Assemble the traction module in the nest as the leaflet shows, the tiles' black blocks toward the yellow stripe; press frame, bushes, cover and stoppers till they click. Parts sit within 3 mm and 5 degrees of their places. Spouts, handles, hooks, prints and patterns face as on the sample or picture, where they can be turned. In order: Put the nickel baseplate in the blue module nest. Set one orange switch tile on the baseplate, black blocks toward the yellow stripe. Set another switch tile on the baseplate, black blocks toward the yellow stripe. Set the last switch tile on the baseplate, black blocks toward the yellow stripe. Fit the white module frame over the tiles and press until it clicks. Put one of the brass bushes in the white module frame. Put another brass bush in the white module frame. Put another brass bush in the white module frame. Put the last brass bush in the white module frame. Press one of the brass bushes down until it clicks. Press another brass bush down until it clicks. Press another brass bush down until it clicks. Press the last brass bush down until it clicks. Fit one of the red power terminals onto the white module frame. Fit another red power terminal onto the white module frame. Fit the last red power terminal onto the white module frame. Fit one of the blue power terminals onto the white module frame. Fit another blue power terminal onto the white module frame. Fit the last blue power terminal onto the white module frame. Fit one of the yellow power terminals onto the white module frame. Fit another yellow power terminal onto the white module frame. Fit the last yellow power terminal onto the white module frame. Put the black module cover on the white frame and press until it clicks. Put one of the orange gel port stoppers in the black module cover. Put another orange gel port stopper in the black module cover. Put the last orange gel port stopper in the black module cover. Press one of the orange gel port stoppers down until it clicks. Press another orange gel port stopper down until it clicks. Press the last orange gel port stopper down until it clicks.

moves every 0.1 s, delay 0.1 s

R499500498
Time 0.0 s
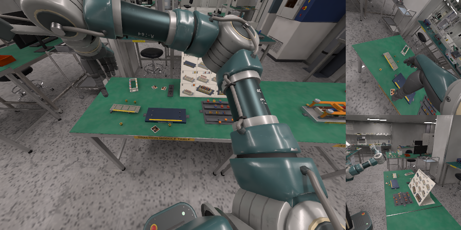C548 R444552333499600499464501593096t515488623i521606624m504606625r487607622l472604602e532523325 E479548

R499498498
R499493499e500494500
R500486499e500487500
R500480498e500481500
R500475498e500479500
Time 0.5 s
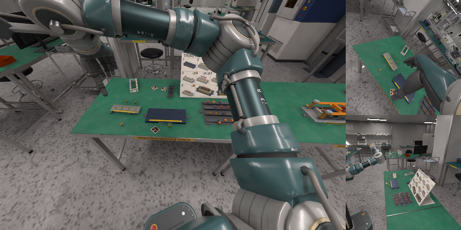C548 R444551333499600499464501593096t515488623i521606624m504606625r487607622l472604602e532523325 E479548

R499474498e499478500
R499475499e499478500
R499477499e500478500
R499478499e500478500
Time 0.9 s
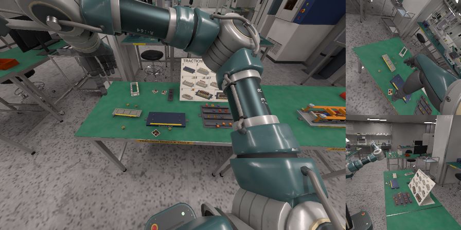C548 R444550333500600499464501593096t515488623i521606624m504606625r487607622l472604602e532521325 E479548

R499478498e500479500
R499479498e500480501
R500479498e500480501
R500478498e500479501
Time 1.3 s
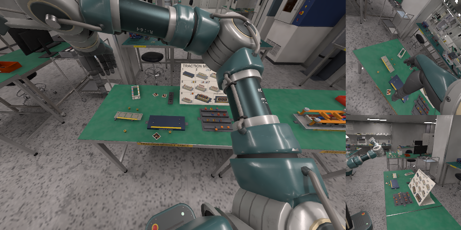C548 R444550333499600499464501593096t515488623i521606624m504606625r487607622l472604602e532522325 E479548

R499477498e500478500
R499478498e500479500
R499479498e500480500
R500480499e500481501
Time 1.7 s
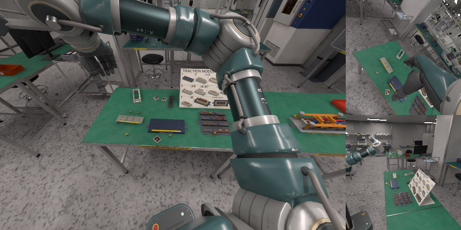C548 R444550333499600499464501593096t515488623i521606624m504606625r487607622l472604602e532521325 E479548

R499481499e501480501
R499485499e501482502
R499491498
hold
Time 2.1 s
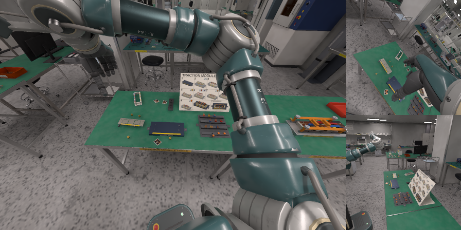C548 R444552333499600499464501593096t515488623i521606624m504606625r487607622l472604602e532523325 E479548

hold
hold
hold
hold
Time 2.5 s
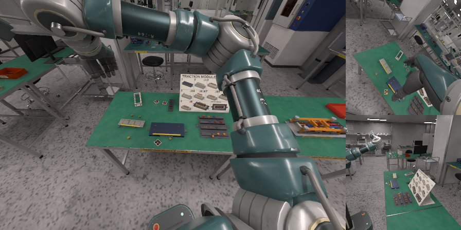C548 R444552333499600499464501593096t515488623i521606624m504606625r487607622l472604602e532523325 E479548

B502500499
B506501495
B513502490
B521503484
B529504478
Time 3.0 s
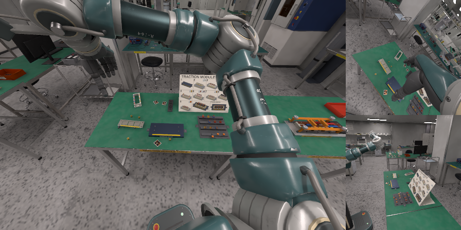C548 R443551333499600499464501593096t515488623i521606624m504606625r487607622l472604602e531523327 E479548

B536505473
B541505469
B545505466
B549505463
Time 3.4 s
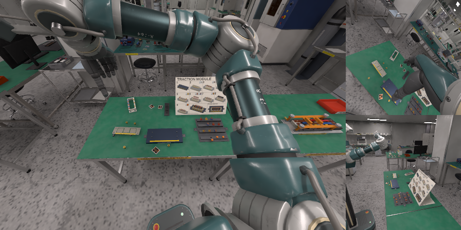C548 R443552333499600499464501593096t515488623i521606624m504606625r487607622l472604602e532523325 E479548

B552506461
B553506460
B554506459
B554506459
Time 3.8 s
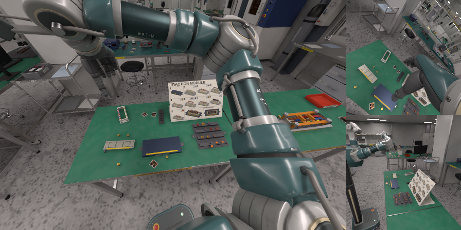C548 R444552333499600499464501593096t515488623i521606624m504606625r487607622l472604602e532523327 E479548

B553506460
B550506463
B546506465
B541505468
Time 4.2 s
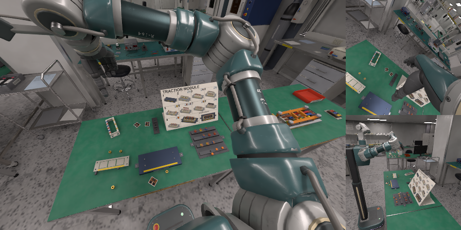C548 R444552333499600499464501593096t515488623i521606624m504606625r487607622l472604602e532523325 E479548

B536504472
B531504477
B524504482
R499500498 B517503487
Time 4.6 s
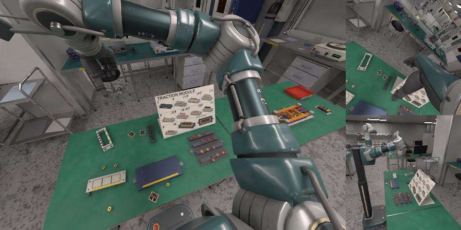C548 R444552332499600499464501593096t515488623i521606624m504606625r487607622l472604602e532523325 E479548

B509501493
hold
hold
hold
